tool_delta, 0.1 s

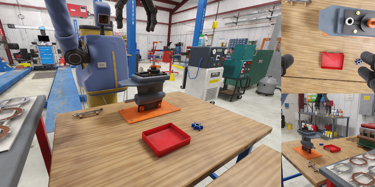R -18 -89 607, -1 100 1, 87 0 50, 119, tips 0 -74 177, 15 68 178, -15 68 178. Camera 384, 1 33 94, 100 -2 0

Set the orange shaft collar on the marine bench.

R528547500500500500483t500507500i500488500m500488500
